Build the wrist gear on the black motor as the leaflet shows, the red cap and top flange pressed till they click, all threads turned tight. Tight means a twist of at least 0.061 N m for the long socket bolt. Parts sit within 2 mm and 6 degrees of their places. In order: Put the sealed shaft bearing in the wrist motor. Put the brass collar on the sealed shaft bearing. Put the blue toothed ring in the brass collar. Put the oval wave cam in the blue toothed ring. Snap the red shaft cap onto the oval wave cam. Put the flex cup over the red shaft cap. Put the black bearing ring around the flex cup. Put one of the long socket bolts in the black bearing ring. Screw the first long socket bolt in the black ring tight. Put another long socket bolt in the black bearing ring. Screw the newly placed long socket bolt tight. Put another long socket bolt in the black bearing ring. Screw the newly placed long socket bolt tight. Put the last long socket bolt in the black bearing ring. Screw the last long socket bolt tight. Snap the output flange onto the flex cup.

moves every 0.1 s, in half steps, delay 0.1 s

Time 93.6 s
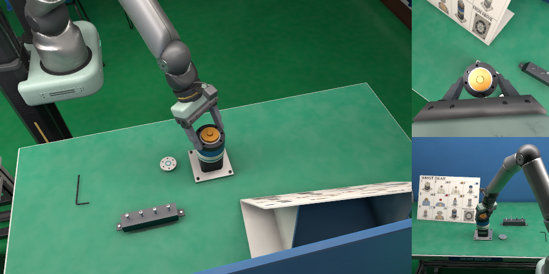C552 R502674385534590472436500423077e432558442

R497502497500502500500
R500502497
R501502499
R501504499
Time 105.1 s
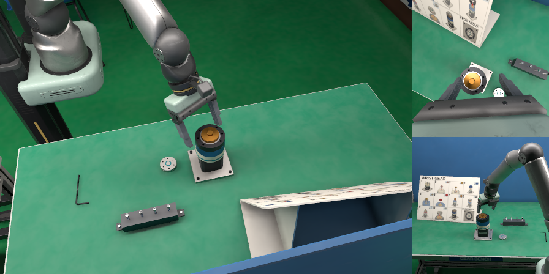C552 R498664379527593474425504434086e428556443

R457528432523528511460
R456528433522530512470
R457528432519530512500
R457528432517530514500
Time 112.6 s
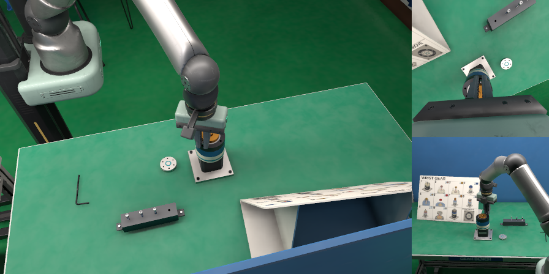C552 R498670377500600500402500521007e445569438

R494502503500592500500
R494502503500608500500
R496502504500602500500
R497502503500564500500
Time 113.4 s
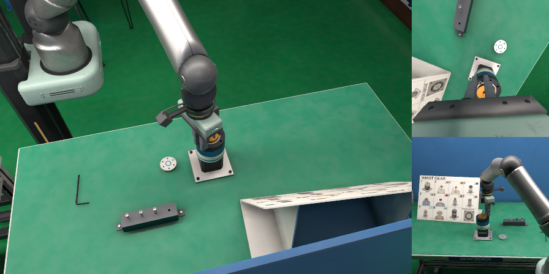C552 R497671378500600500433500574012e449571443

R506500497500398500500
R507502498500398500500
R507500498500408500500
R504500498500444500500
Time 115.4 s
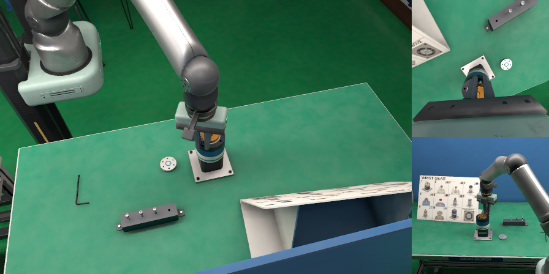C552 R498671377500600500400500509012e445570437

R501500499500486500488
R497500500500546500500
R494500500500592500500
R493500502500608500500
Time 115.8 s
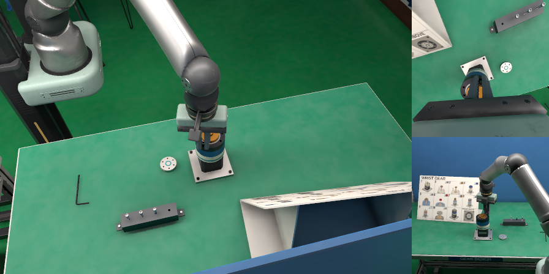C552 R498671377500600500401500516007e445570436

R494500503500612500500
R495500506500612500500
R495500506499602501500
R497500503499562501500
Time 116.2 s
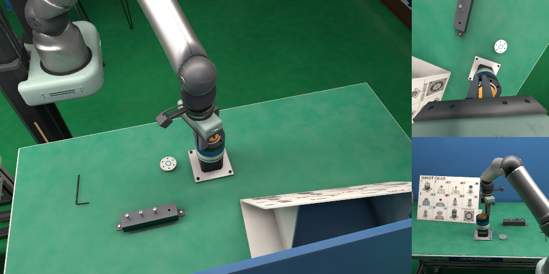C552 R497671378501600500447500585007e449571442

R499500501500514500510
R500500497500456500505
R501500496500408500500
R504500496500390500500
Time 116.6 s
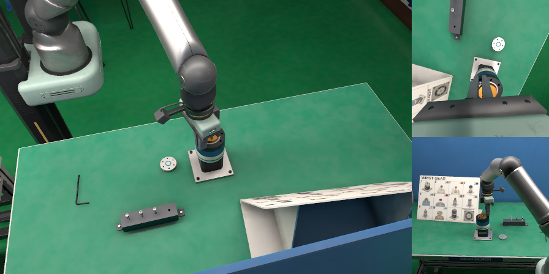C552 R497671378501600500441500581007e450571444

R506500497500388500500
R508498497500388500500
R506500497500398500500
R503500500500438500500
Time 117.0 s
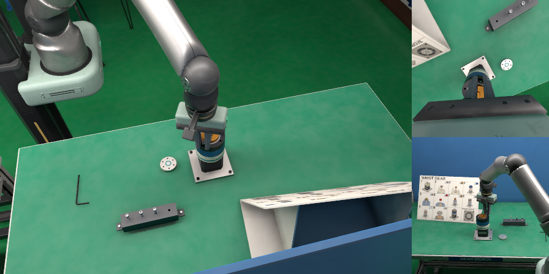C552 R498671377500600500400500509012e445570437

R500500500500486500488
R499500501500544500500
R493500502500592500500
R493500502500610500500
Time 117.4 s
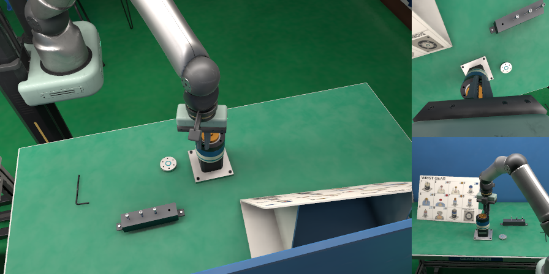C552 R498671377500600500403500526007e446570438

R493500504500612500500e515502522
R495500506500610500500
R495500506500602500500
R497500503500564500500
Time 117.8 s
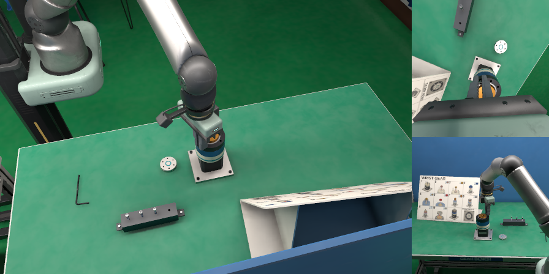C552 R496671378501600500455500589007e449571444

R499500501500514500510
R501500499500454500505
R504500496500408500500
R504498493500392500500
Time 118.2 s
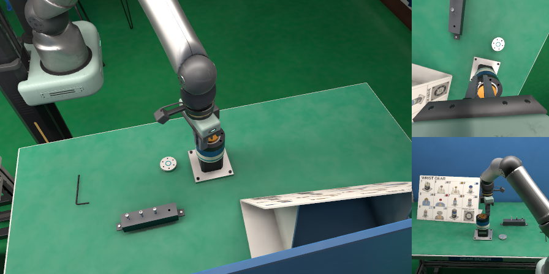C552 R497671378501600500433500574012e448570442

R504498496500390500500
R507500498500388500500
R507500498500396500500
R504500498500438500500
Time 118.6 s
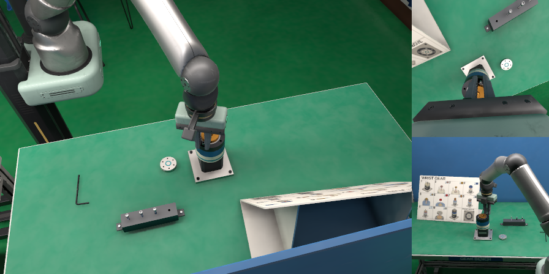C552 R498671377500600500400500508012e445570437

R500500500500488500488
R499500501500544500500
R493500502500590500500
R494500503500608500500
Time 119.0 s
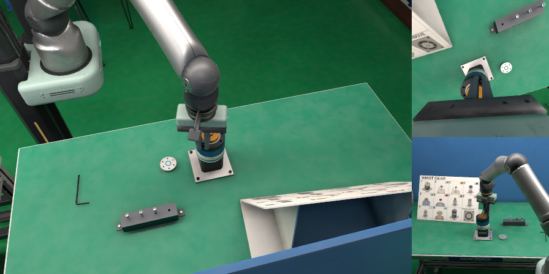C552 R498671377500600500401500516007e445570436

R493500504500612500500
R495500506500612500500
R496500507500602500500
R499500504500562500500
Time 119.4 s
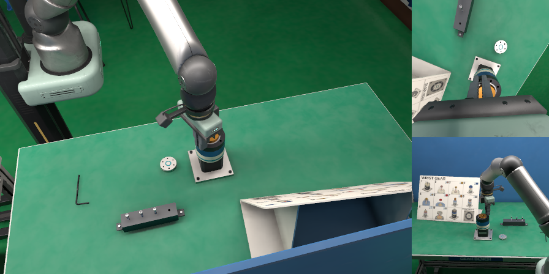C552 R496671378501600500447500585007e449571443

R499500501501522501500
hold
hold
R501500499500452500510
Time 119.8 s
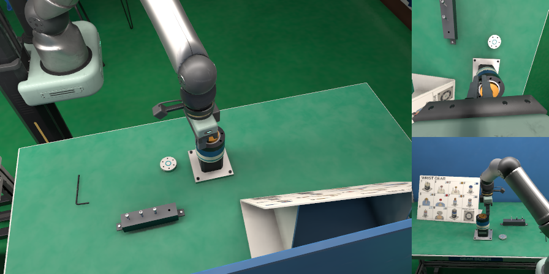C552 R496671378500600500464500593007e451571445

R504500496500404500505
R505500494500388500500
R505500494500388500500
R506498497500390500500
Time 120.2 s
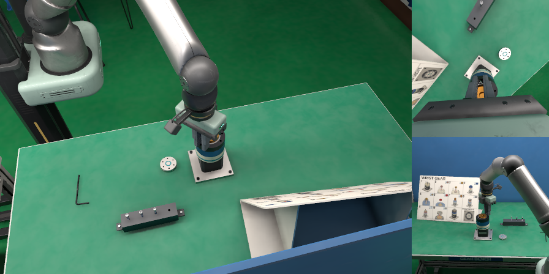C552 R497671377500600500413500549012e448570441

R506500500500398500500
R504500501500436500500
R501500499500486500488
R497500500500546500500
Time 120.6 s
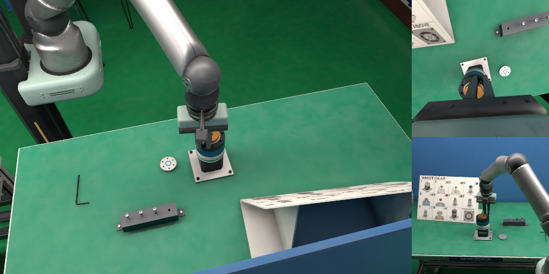C552 R498671377500600500400500491009e444570436

R494500500500592500500
R493500502500608500500e513502518
R494500503500610500500
R495500506500612500500
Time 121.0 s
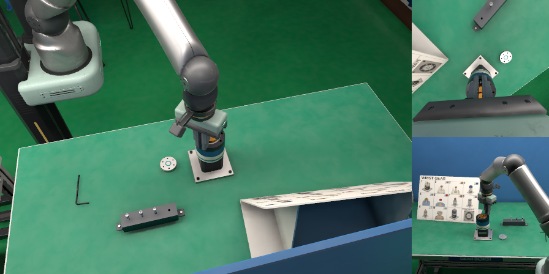C552 R497671377500600500417500555007e447570439

R495500506500604500500
R497500503500562500500
R499500501500512500510
R500500497500456500505
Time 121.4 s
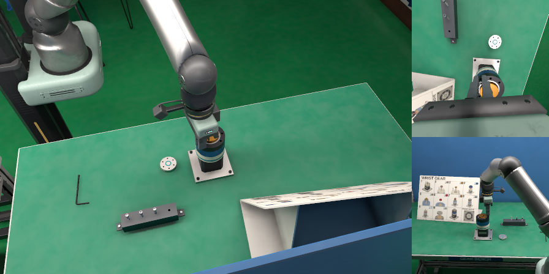C552 R496671378500600500462500593007e450571444

R501500496500410500500
R505498494500390500500
R507498496500388500500
R507500498500390500500
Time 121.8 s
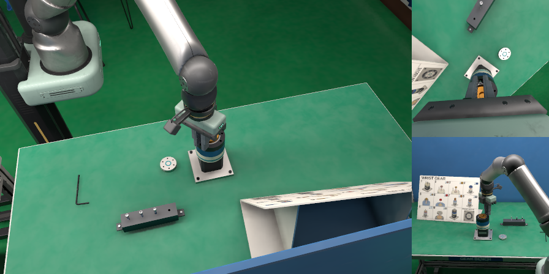C552 R497671377500600500413500549012e447570440

R507502498500396500500
R504500498500436500500
R500500500500488500488
R496500502500546500500
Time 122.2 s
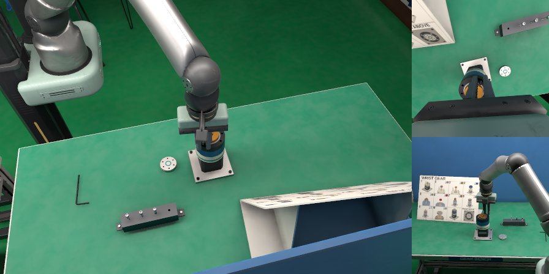C552 R498671377500600500400500491011e444570435

R494500503500590500500
R494500503500608500500
R493500504500612500500
R495500506500612500500
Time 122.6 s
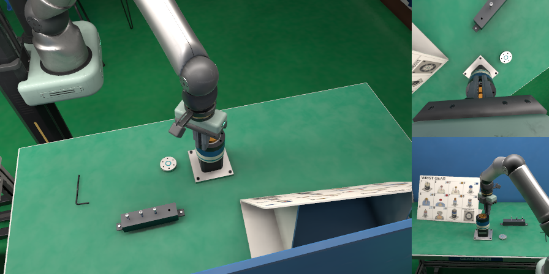C552 R497671377500600500417500556007e447570439

R496500507500602500500
R499500504500562500500
R499500501500514500510
R501500499500456500505
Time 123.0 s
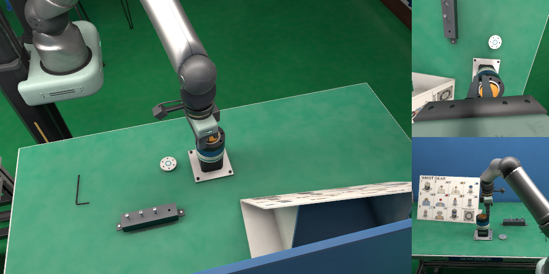C552 R496671378500600500462500593007e450571444

R504500496500408500500
R504498493500390500500
R505498494500390500500
R507500498500390500500
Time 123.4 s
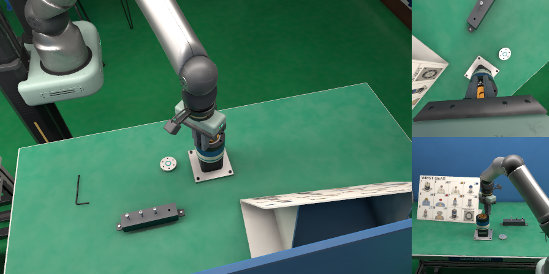C552 R497671377500600500413500549012e447570440

R507502498500396500500
R504500498500436500500
R500500500500488500488
R497500503500546500500
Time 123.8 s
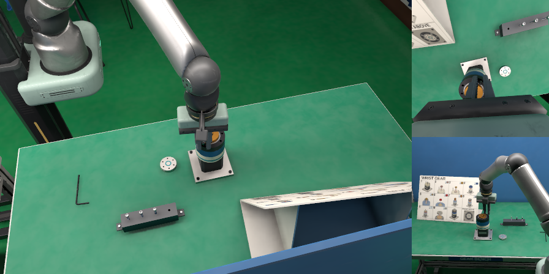C552 R498671377500600500400500491012e444570436

R493500502501590501500
R494500503500608500500
R493500504500612500500
R495500506500612500500e515504522
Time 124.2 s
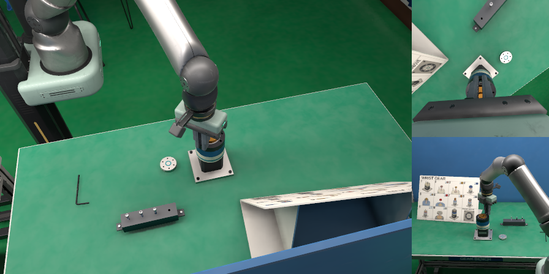C552 R497671377500600500417500556007e447570440

R496500507500602500500
R499500504500562500500
R499500501500514500510
R501500499500456500505
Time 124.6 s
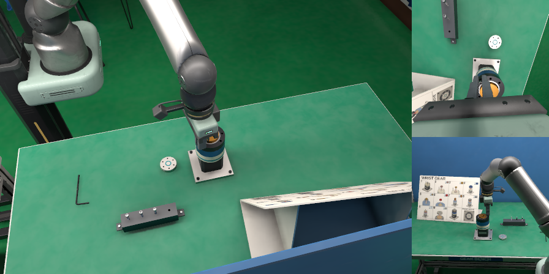C552 R496671378500600500461500592017e450571444

R503500494500408500500
R504498493500392500500
R507500496500390500500
R507500498500388500500
